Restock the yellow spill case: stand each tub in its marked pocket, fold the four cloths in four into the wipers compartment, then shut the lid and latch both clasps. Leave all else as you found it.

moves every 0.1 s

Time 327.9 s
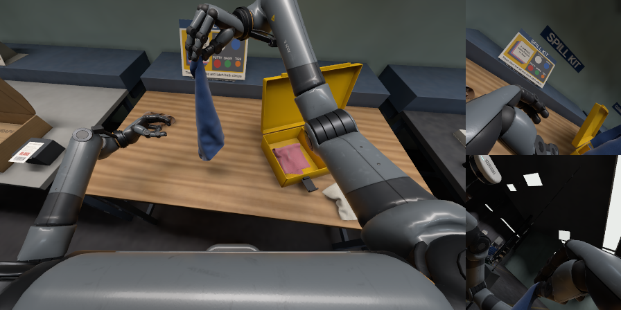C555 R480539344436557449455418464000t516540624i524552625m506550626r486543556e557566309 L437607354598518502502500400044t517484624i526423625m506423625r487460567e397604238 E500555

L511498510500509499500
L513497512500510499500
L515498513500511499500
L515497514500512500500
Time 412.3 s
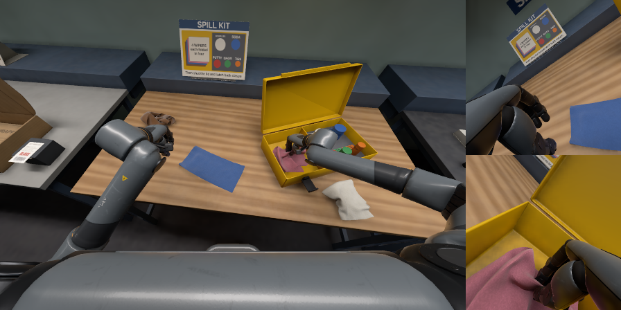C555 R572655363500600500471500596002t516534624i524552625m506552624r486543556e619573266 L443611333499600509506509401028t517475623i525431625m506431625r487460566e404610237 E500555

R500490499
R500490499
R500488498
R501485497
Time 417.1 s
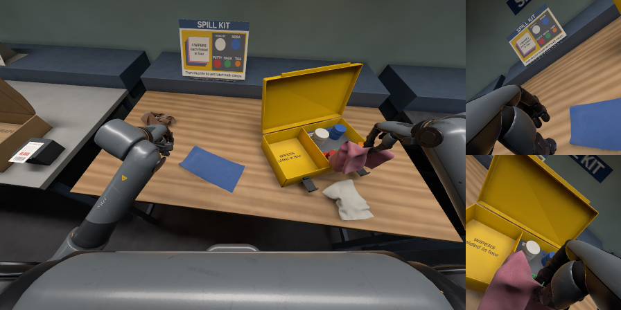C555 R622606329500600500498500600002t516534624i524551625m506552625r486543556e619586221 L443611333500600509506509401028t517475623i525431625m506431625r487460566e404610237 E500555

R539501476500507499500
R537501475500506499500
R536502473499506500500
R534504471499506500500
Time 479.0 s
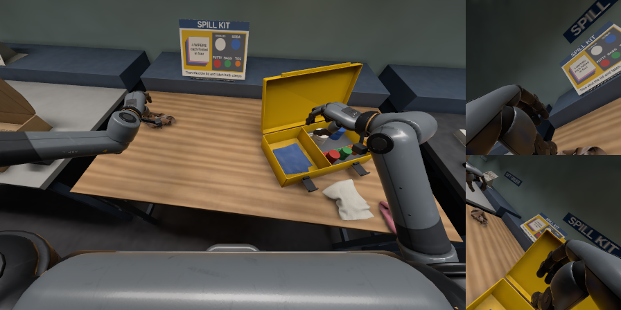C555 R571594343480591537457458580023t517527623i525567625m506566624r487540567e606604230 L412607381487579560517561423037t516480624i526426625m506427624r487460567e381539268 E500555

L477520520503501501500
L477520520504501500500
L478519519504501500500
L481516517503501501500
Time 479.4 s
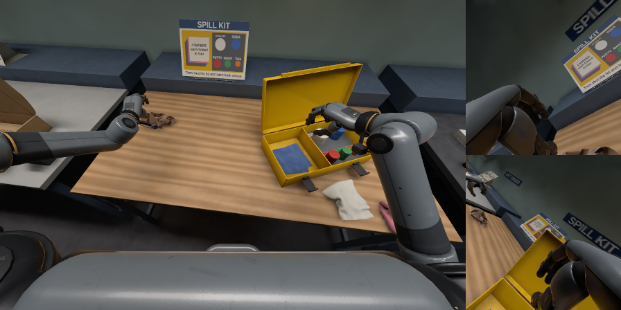C555 R571594343480591537457458580023t517527623i525567625m506566624r487540567e605604230 L403614389487576563516564425037t516480624i526426625m506427624r487460567e383546273 E500555

L485513514
L489509510502501500500
L492507506
L496503503
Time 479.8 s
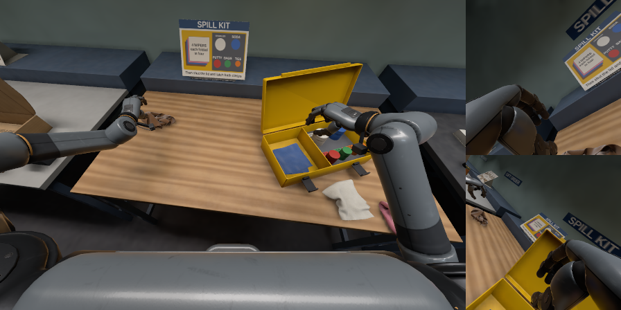C555 R571594343480591537457458580023t517527623i525567625m506566624r487540567e605604230 L396620395487574566514567427037t516480624i526426625m506427624r487460567e384551276 E500555

hold
hold
hold
R500502500 L500502500
R500507500e500508500 L500507500e501505502
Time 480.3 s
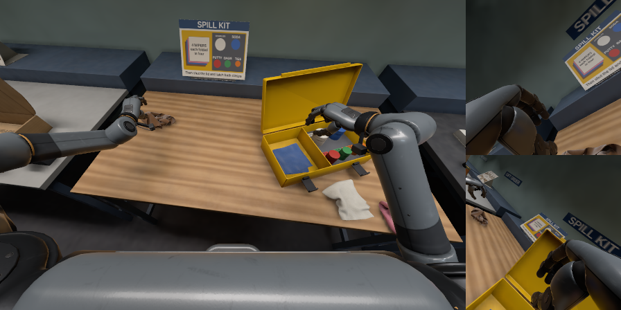C555 R571595343480591537457458580023t517527623i525567625m506566624r487540567e605604230 L396621395487574566514567427037t516480624i526426625m506427624r487460567e385551276 E500555

R500515500e501516501 L500515500e501514501
R500522500e500521500 L500522500e500521500
R500526500e498522498 L500527500e501525501
R500524500e499521498 L500524500e501523501
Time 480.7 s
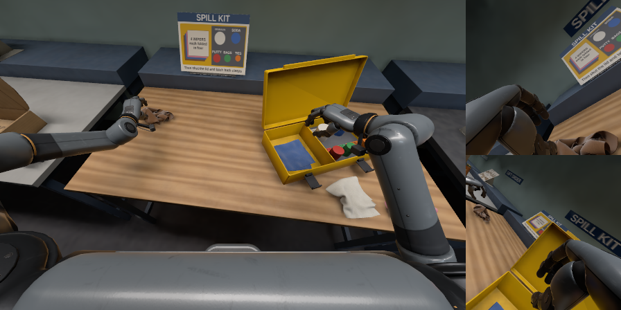C555 R571595343480591537457458580023t517527623i525567625m506566624r487540567e605605229 L396622395487574565514567427037t516480624i526426625m506427624r487460567e385552277 E500555

R500521500e500520499 L500521500e500521501
R500519500e500520500 L500519500e500519500
R500519500e500520500 L500519500e500519500
R500520500e500520500 L500519500e500520500
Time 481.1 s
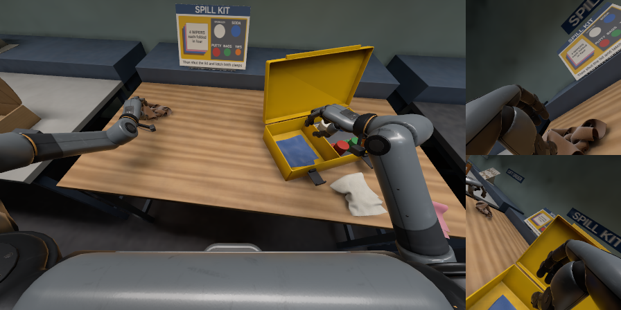C555 R571596343480591537457458580023t517527623i525567625m506566624r487540567e605604229 L396622395487574566514567427037t516480624i526426625m506427624r487460567e385551277 E500555

R500519500e500520500 L500519500e500519499
R500515500e501519502 L500516499e499517499
R500509500e502515503 L500509499e499512498
hold
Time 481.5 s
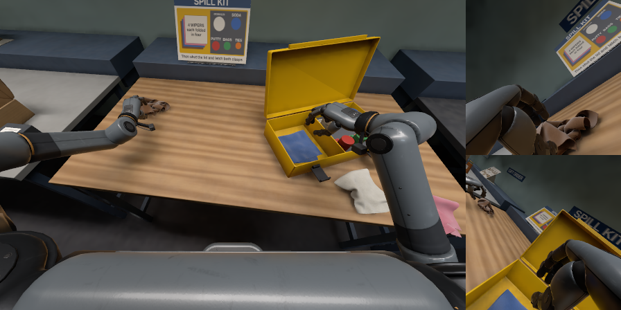C555 R571594343480591537457458580023t517527623i525567625m506566624r487540567e605605230 L396621395487574566514567427037t516480624i526426625m506427624r487460567e385551277 E500555

hold
L500500500
hold
hold
L500504503500500502500t500498500
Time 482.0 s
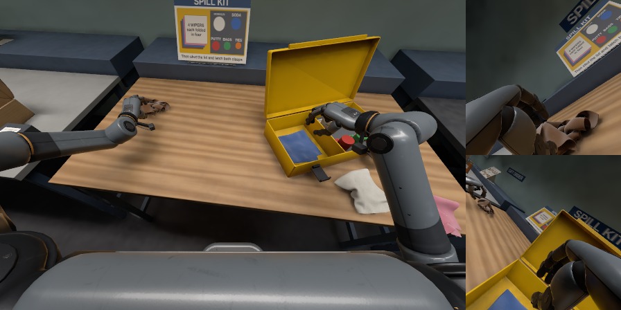C555 R571594343480591537457458580023t517527623i525567625m506566624r487540567e606604230 L396620395487574566514567427037t516480624i526426625m506427624r487460567e385551277 E500555

L500509507501501503500t501493499i500502500m500502500r500500499
L501514511501501505500t500497500r500499500
L500517514501501506500t500497500
L500518515501502507500t500492498i500504499m500504499r500500498
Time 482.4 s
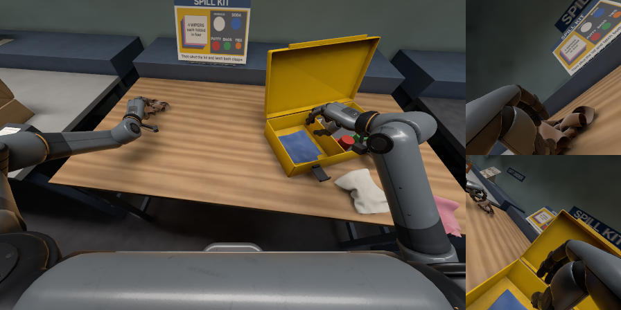C555 R571594343480591537457458580023t517527623i525567625m506566624r487540567e606604230 L396625399484573566510568428031t517475623i526428625m506428624r487460566e388556281 E500555

L500517514502502507500t500499500i500501500m500501500r500501500
L501514511501501505500t500503500i500501500r500500501
L501510507501501504500
L500505503
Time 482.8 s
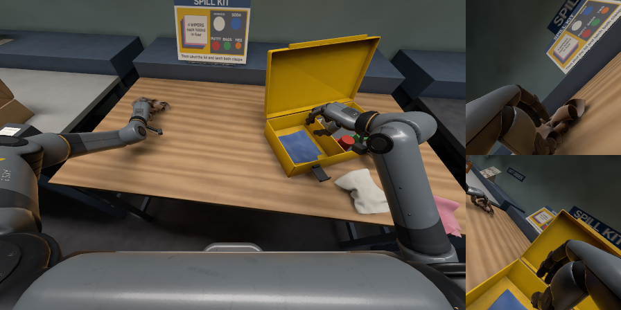C555 R571594343480591537457458580023t517527623i525567625m506566624r487540567e605604230 L396632405479570568501570429029t517475623i526430624m506430624r487460567e393562286 E500555

hold
hold
hold
L500501504
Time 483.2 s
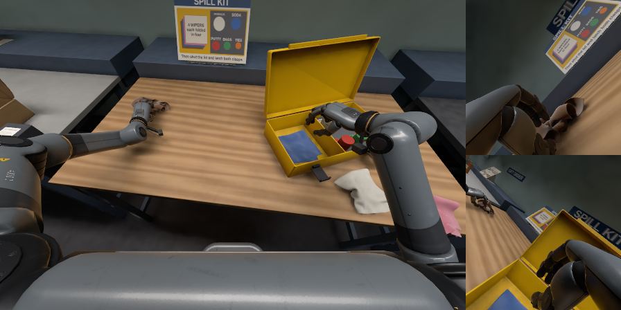C555 R571594343480591537457458580023t517527623i525567625m506566624r487540567e605604230 L396632405478569569501570429030t517476623i526430624m506430624r487459567e394563286 E500555

L501501508
L501502510
L500501511
L498500510
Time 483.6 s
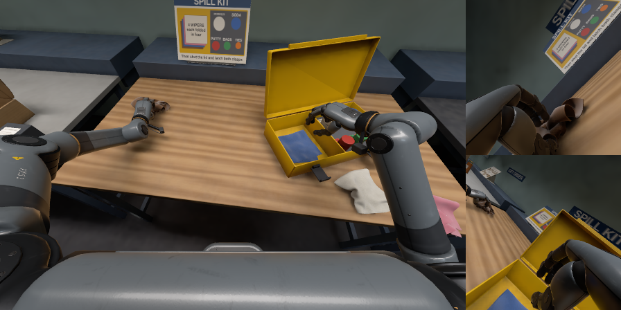C555 R571594343480591537457458580023t517527623i525567625m506566624r487540567e605604230 L396633410479569569501570429030t517476623i526430624m506430624r487459567e397565288 E500555

L498500508
L499500504
hold
L499500500
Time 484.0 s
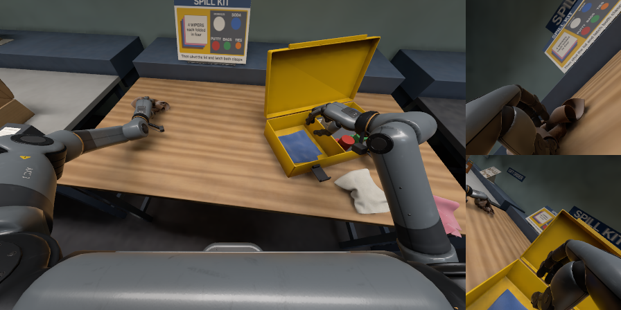C555 R571594343480591537457458580023t517527623i525567625m506566624r487540567e605604230 L395633411478569569501570429030t517476623i526430624m506430624r487459567e399566290 E500555

hold
hold
Lt500501500
Lt500496500i500504500m500505500
hold
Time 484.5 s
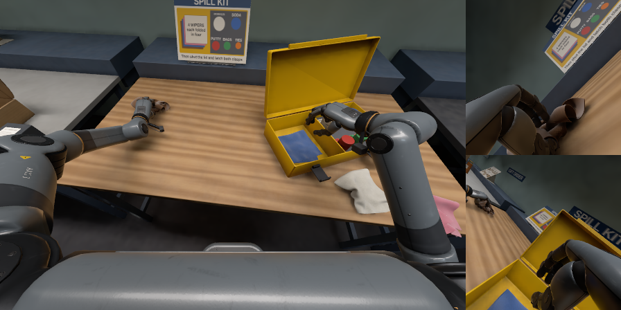C555 R571594343480591537457458580023t517527623i525567625m506566624r487540567e605604230 L395633411478569569501570429026t517474623i525432624m506432624r487459567e399566290 E500555

Li500504500m500505500
Lt500497500i500504500m500505500
Li500504500m500505500
Lt500497500i500504500m500505500
